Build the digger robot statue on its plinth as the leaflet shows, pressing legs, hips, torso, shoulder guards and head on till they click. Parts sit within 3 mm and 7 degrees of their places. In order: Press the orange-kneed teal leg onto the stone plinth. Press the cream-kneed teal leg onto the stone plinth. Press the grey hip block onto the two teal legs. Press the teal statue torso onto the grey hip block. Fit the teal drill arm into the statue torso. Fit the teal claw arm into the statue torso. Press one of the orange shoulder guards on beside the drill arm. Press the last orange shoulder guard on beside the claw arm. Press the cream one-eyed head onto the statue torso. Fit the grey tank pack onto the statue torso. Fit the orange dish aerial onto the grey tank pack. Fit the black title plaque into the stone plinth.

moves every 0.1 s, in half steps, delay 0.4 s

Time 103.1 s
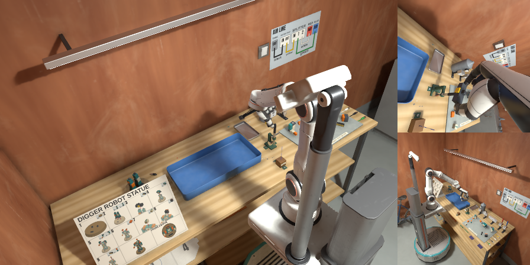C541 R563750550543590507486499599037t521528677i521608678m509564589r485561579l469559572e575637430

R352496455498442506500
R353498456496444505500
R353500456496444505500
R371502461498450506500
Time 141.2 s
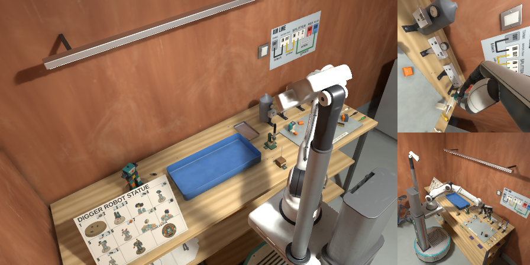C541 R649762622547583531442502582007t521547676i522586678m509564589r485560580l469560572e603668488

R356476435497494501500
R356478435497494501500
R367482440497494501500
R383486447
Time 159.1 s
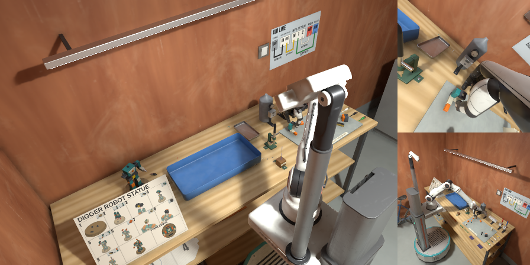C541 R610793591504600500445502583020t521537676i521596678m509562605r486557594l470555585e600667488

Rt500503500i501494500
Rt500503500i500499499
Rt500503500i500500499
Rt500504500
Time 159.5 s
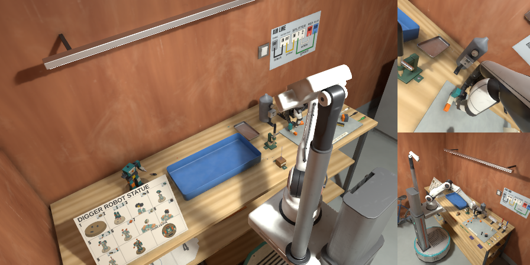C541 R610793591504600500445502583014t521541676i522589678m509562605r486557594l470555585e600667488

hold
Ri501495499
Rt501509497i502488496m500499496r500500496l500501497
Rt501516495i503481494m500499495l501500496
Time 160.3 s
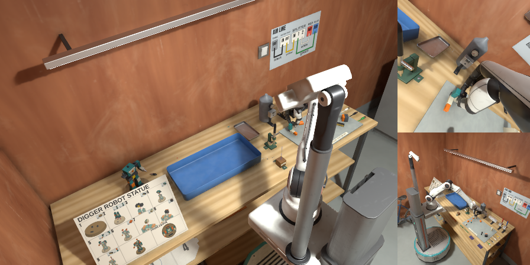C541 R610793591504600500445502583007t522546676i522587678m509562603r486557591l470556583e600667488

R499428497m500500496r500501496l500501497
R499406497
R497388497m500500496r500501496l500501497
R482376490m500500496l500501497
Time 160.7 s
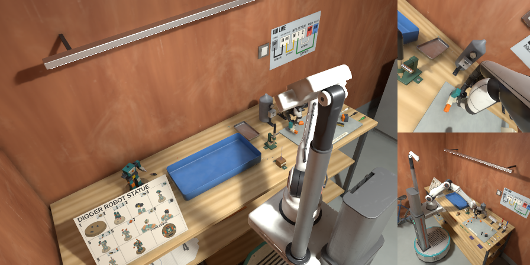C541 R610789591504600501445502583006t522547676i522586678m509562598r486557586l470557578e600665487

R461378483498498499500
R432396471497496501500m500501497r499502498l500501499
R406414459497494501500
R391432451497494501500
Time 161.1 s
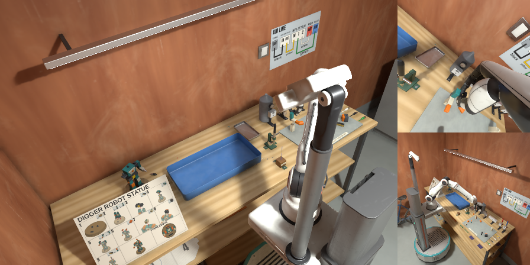C541 R610768590505600501445501584006t522547676i522586678m510562593r486558582l469558574e597658480

R385444448497494501500
R381456447497494501500
R377462447499494502500
R377468447499494502500
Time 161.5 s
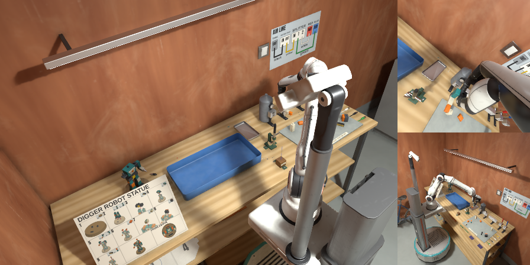C541 R594747584505600501443502582006t522547676i522586678m510563589r486560580l469560572e589648467

R375472446497494503500
R376474444497494503500
R378478445498492504500
R378480445499492502500
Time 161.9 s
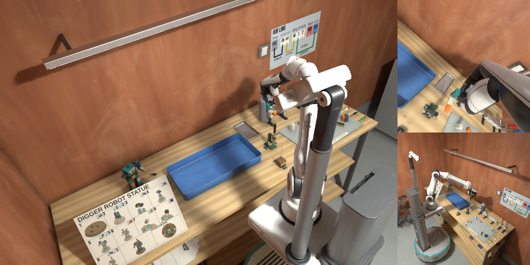C541 R568738573505600502440502580006t522547676i522586678m510563589r486560580l469560572e580641453

R377484447499494502500
R377484447498494504500
R378486445498494504500
R378490445498494504500
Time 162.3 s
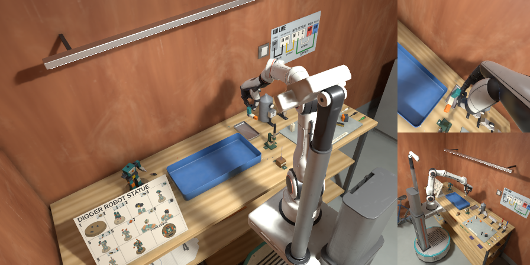C541 R541733561504600501436502577006t522547676i522586678m510563589r486560580l469560572e575639441

R378492445498494504500
R377492447498494504500
R378494445498492504500
R378496445498492504500
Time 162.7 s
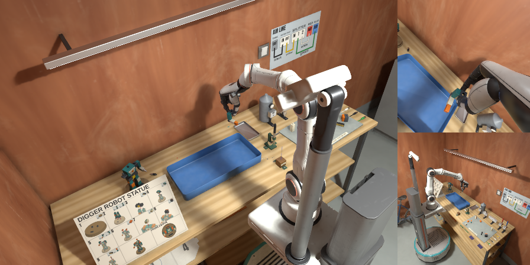C541 R514730550504600501433502574006t522547676i522586678m510563589r486560580l469560572e573638436

R378498445498494504500
R375498446499494502500
R375502446499494502500
R379504448500494504500
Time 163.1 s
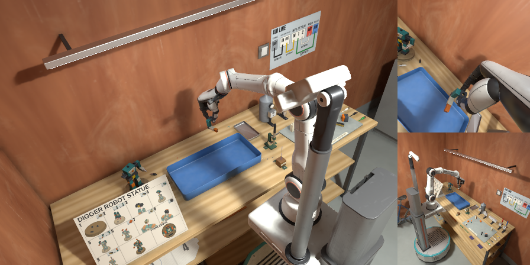C541 R487728538503600500429502571006t522547676i522586678m510563589r486560580l469560572e570638436

R380504446500494504500
R380506446498494504500
R377508447498494504500
R379510448498494504500
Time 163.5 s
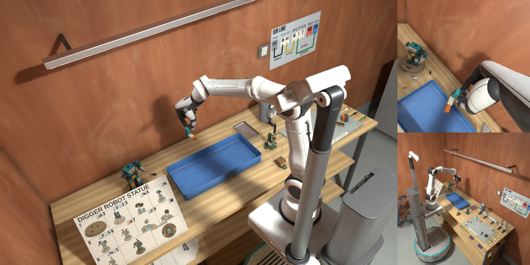C541 R459729527504600500426503568006t522547676i522586678m510563589r486560580l469560572e561640441

R379512448500492504500
R381516448500492504500
R380520446500494504500
R381524448500494504500
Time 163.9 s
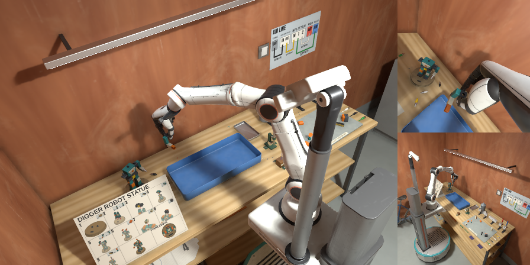C541 R432730515503600499423503564006t522547676i522586678m510563589r486560580l469560572e548644445

R383528449500494504500
R384534450498494504500
R392544453498494504500
R407558462
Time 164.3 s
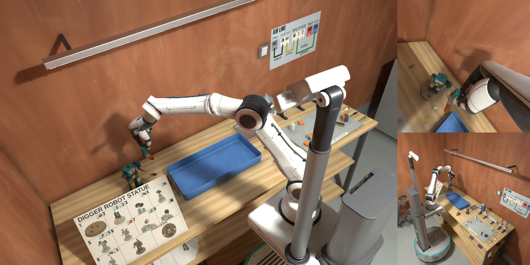C541 R405735504503600499420502561006t522547676i522586678m510563589r486560580l469560572e530653447

R429566472500496504500
R462568486
R490560498
R503542503
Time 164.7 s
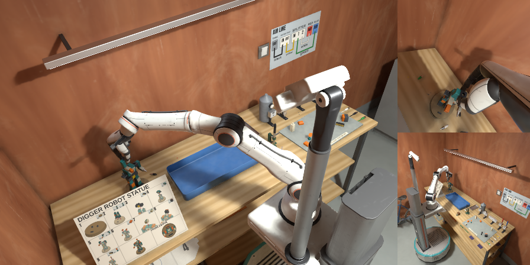C541 R380743493503600499418503557006t522547676i522586678m510563589r486560580l469560572e510671448

R503526503
R503510503
hold
hold
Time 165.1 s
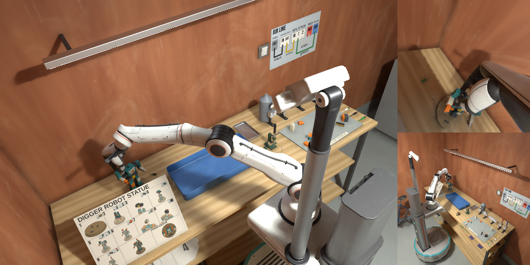C541 R373757490502600499417502556006t522547676i522586678m510563589r486560580l469560572e501683448

Rt503517495m499501500r500501499
hold
hold
R506498501
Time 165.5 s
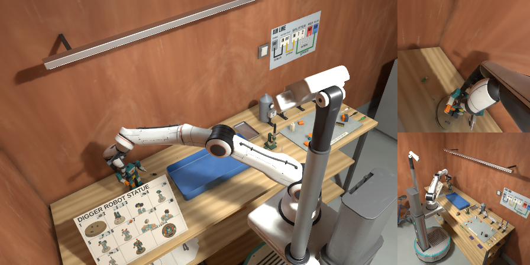C541 R372760490501600499417501556006t522547676i522586678m510563589r486560580l469560572e502683448

R508498501
hold
hold
hold
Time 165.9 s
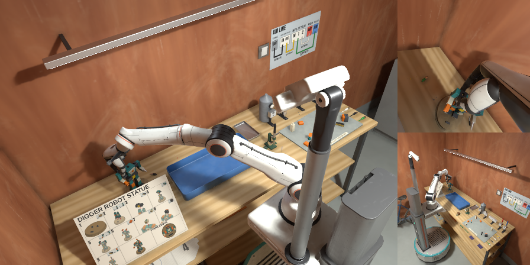C541 R372760490501600499417501556007t523547676i522586678m509564589r486561579l469560572e502683448

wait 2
R504498502
R506500502498500504500
R507502503
R507502503498500504500
R506502502498500504500
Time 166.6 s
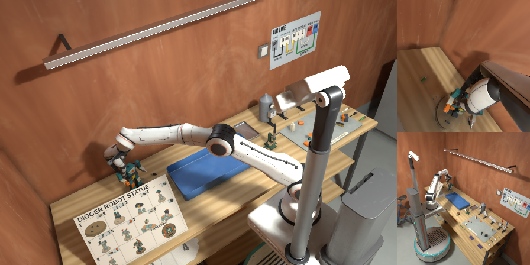C541 R373760490501600499417501556007t523547676i522586678m509564589r486561579l469560572e502683448

R506504502
R504504502
R504506500
R503508499
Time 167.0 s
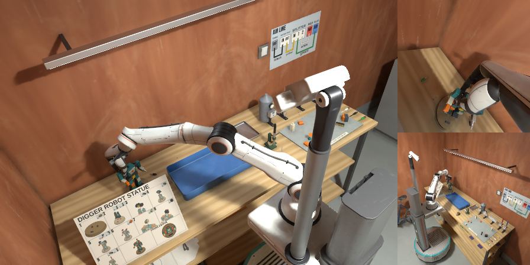C541 R374761491499600498417500556007t523547676i522586678m509564589r486561579l469560572e503681449

R503508499
R503508499
R504508500
R504510500
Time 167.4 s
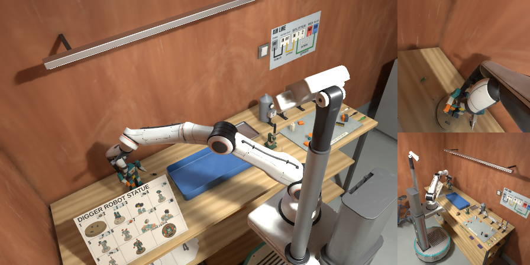C541 R374762491498600497417500556007t523547676i522586678m509564589r486561579l469560572e503681449

R503508499
R503506499
R503504499
R504502500
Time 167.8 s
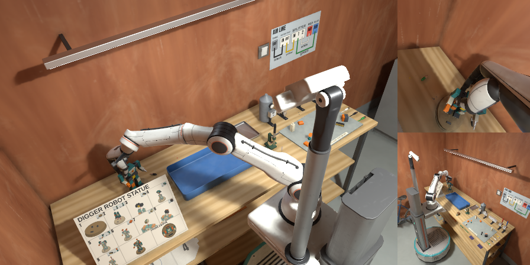C541 R374765491498600497417500556007t523547676i522586678m509564589r486561579l469560572e503681449

R502500501
hold
hold
R504498500
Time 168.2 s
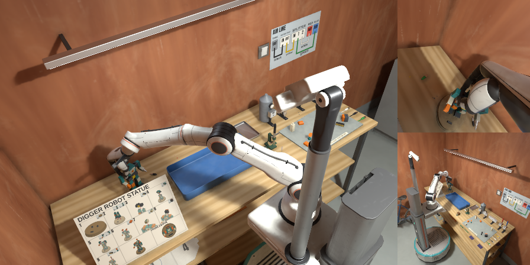C541 R374767491498600497417500556007t523547676i522586678m509564589r486561579l469560572e503682449

hold
hold
Rt500509497i501491497
Rt499500500i500499500
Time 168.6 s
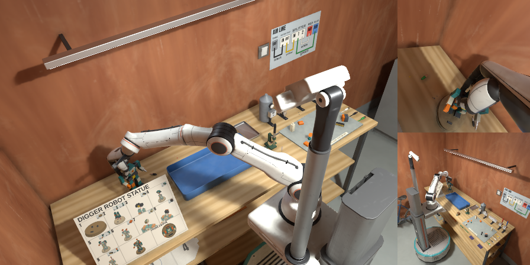C541 R374767491498600497417500556007t523547676i522586678m509564589r486561579l469560572e503682449

R503496499t500499500i500501500
Rt500499500i500501500
Rt500498500i500502500
Rt500498500i499502500
Rt500492500i500508500m500498504r500498505l501497503
Rt499493500i499507500m500499505l500498504
Rm500499510r500496506l501497508
Rm500500507r500499508l501499505
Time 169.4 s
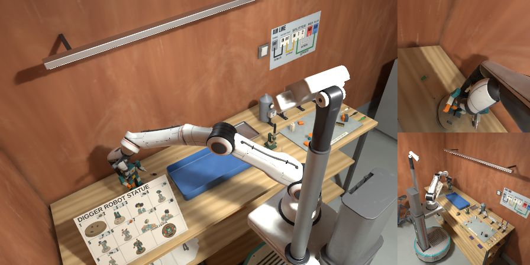C541 R374767491498600497417500556011t522544676i522589678m509564589r486561579l469560572e503682449

R504488500m500500504r500499506
R504476500m500500503r500501505l500500502
R508458501500502500500t500495500i500504500m500500503r500500503l500500502
R518444503500506500500m500500503r500500503l500500502
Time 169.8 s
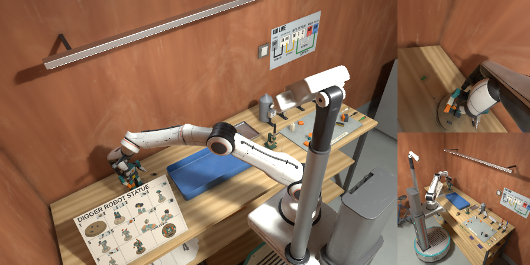C541 R374767491498600497417500556021t522537676i522597678m509562595r486558585l469557577e503682449

R542434509500516500500m500500503l501500502
R573434518501528498500m500500503
R598444525501538498500m500500503l501499502
R614454530501544498500
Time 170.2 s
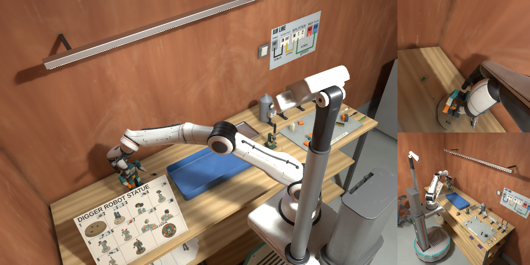C541 R374763492498600497417500556023t521535676i521598678m509562601r486557592l469556582e504680449

R622464531500548496500
R625470532500550496500
R625476532500550496500
R627480533501550494500
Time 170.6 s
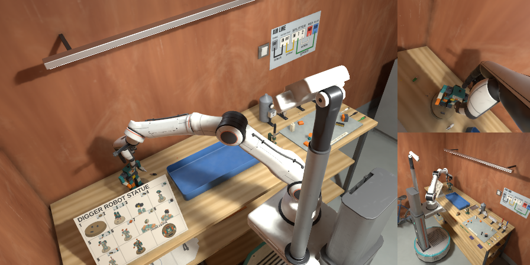C541 R388750495496600498430499571028t521532676i522601678m509562605r486557594l470556584e514666446

R629484534501552494500
R629486534501552494500
R629490534499552493500
R627492533499550493500
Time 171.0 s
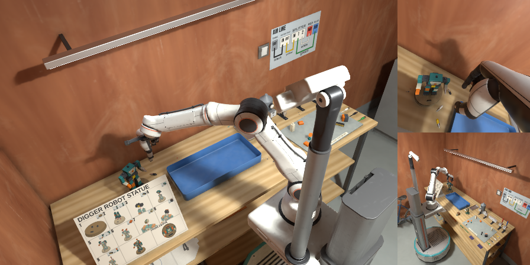C541 R414743502495600499460499592028t521532676i522601678m509562606r486557594l470555585e530652442

R627494533500550496500
R627494533500552496500
R629496534499552493500
R629500534499552493500
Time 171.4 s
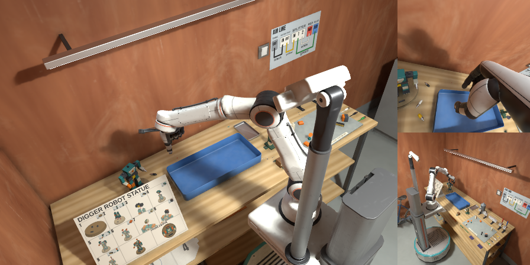C541 R442740509495600500498500600028t521532676i522601678m509562606r486557594l470555585e542645440

R629502534500552496500
R629502534500552496500
R627504533498552495500
R629504534498552495500
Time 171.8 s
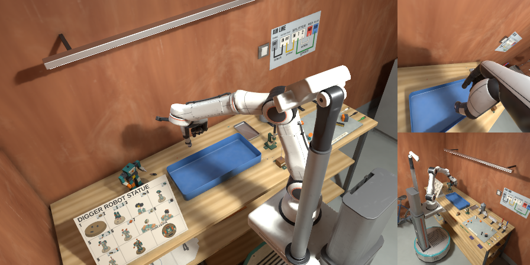C541 R469738516496600501536500593028t521532676i522601678m509562606r486557594l470555585e552642439

R629508534498550495500
R629508534500552496500
R627512533500552496500
R629512534500552496500
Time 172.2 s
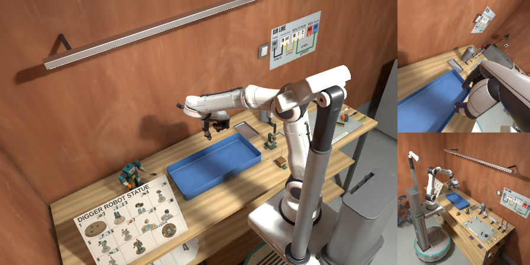C541 R496739524497600501568501573028t521532676i522601678m509562606r486557594l470555585e559640439

R626514535500552496500
R626516535499552497500
R627520533497552497500
R627522533498550495500
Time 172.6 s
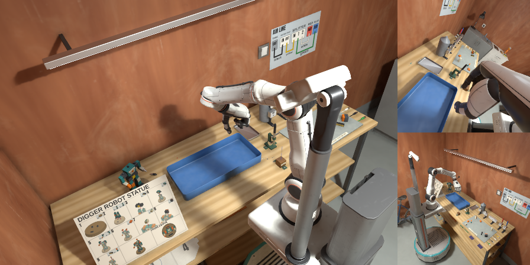C541 R524740531498600501591501542028t521532676i522601678m509562606r486557594l470555585e563639441

R625524532500550496500
R625526532500550496500
R625530532499552497500
R623534534501550498500
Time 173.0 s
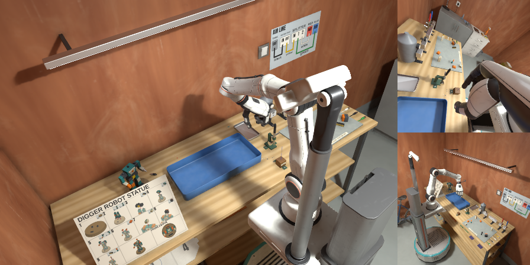C541 R551744538498600501600502505028t521532676i522601678m509562606r486557594l470555585e565640447

R621540533501548498500
R620544530499548497500
R617552531499546497500
R612560529501544498500
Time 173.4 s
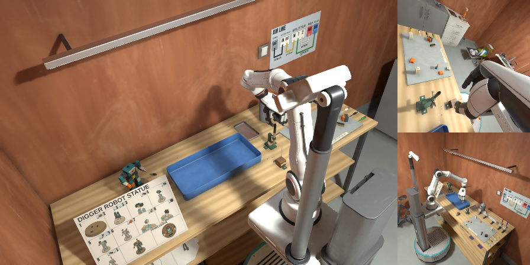C541 R578749545499600500595501467028t521532676i522601678m509562606r486557594l470555585e568644459

R601574524501540498500
R585590519501534498500
R561600515502524496500
R532602507503512497500
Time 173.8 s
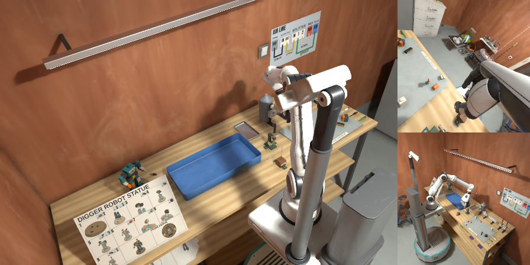C541 R604759552499600499577500436028t521532676i522601678m509562606r486557594l470555585e576652476

R508592501
R501574498
R499554497
R499532497
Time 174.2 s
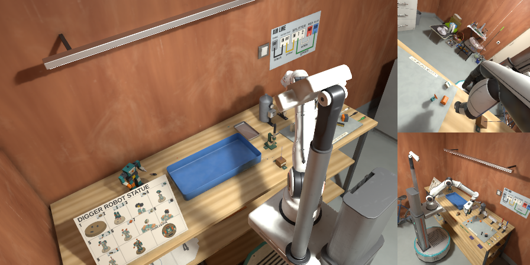C541 R623778557500600498557499418028t522532676i522601678m509562606r486557594l470555585e586666492

R497516497
hold
hold
hold
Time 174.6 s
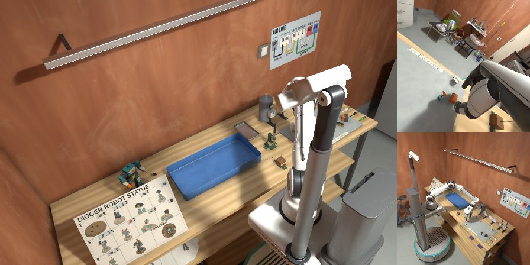C541 R624795557500600499556499417028t522532676i522601678m509562606r486557594l470555585e588674497

hold
hold
R497498497
hold
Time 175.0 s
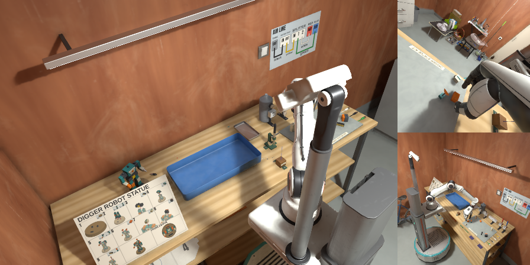C541 R624797557500600500556500417028t522532676i522601678m509562606r486557594l470555585e588675498

hold
R499498497
hold
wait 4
R503506499
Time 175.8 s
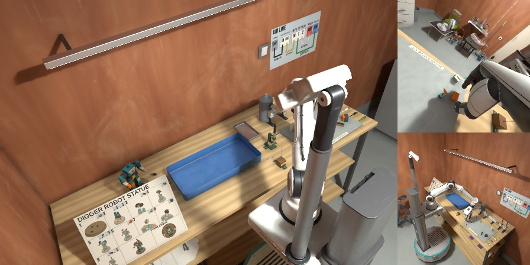C541 R624797557500600500556500417028t522532676i522601678m509562606r486557594l470555585e587674498

R506516501
R506522501
R504522502
R501520498500498500500
R499516497t500502501i500497500
R499510497t500504501i500494500
R499506497t500505500
